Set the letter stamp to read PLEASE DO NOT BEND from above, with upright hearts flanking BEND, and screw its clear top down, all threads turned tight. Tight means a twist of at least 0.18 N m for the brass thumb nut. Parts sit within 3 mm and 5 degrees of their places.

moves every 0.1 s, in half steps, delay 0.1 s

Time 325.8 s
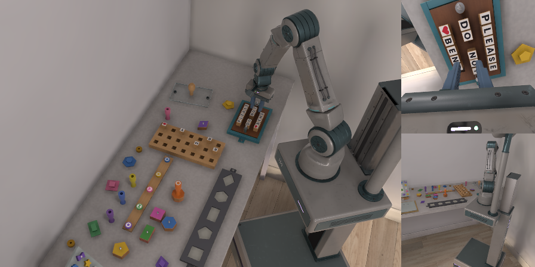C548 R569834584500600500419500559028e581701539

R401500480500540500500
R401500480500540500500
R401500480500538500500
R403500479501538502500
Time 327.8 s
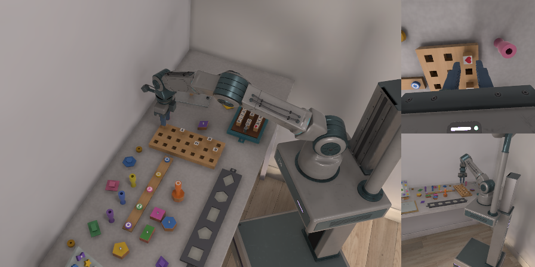C548 R477840565500600500536500593028e534741513

hold
hold
R500510500
R500522500
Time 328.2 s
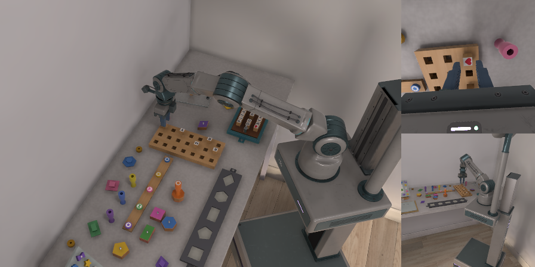C548 R477841565500600500536500593028e534741513

R501528502
R498524501
R500514500
hold
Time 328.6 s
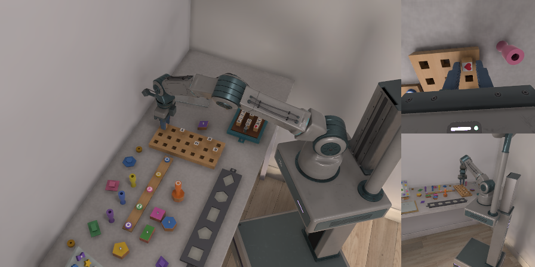C548 R477846565500600500536500593028e533744514

R500500500
hold
R500500500500500500472
hold
hold
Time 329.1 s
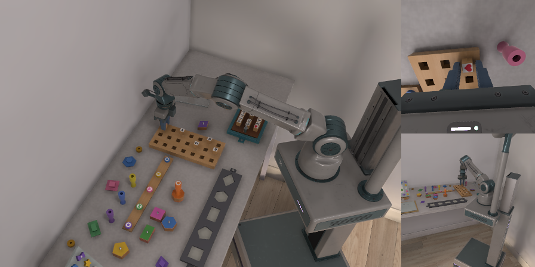C548 R477846565500600500536500593018e533744514

hold
R500498500
R500488500
R500472500500498500500
R502446499500490500500
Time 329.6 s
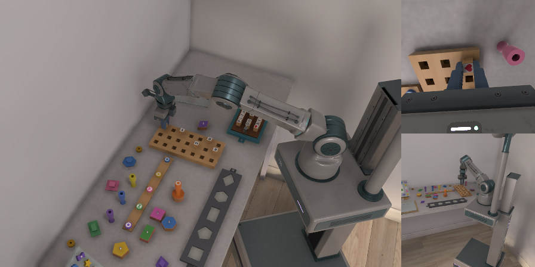C548 R477843565500600500536500593018e534742513

R510428503500478500500
R541434509500468500500
R577454518499464498500
R596476523499462498500e542432509
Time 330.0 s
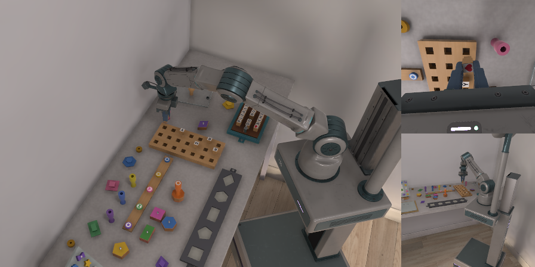C548 R483831567500600500519500598018e540729514

R603490525499460498500e543440515
R606500526499460498500e543446521
R604500527499462498500e546450527
R604500527500462500500e547454530
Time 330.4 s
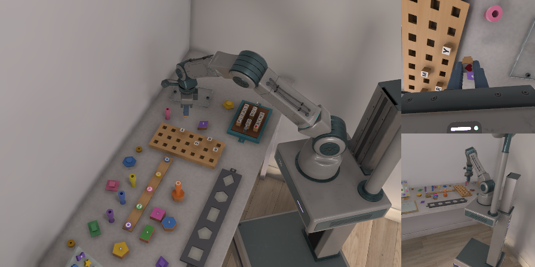C548 R507829573500600500487500599018e550717518

R603500525498460501500e550456532
R605500524500460500500
R605500524499460498500
R604498527499460498500
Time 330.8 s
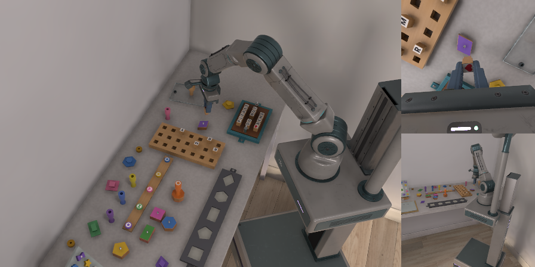C548 R526830577499600500463500593018e561708525

R604498527500460500500
R603500525500462500500
R605500524500462500500
R603500525499460498500
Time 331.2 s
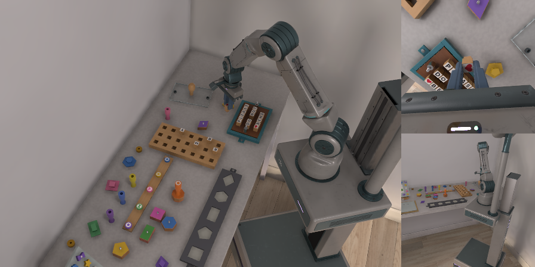C548 R551830583500600500435500576018e573702533

R604500527499460498500
R603500525500460500500e556486531
R603504525500462500500e554490532
R593514520500464500500e548498539
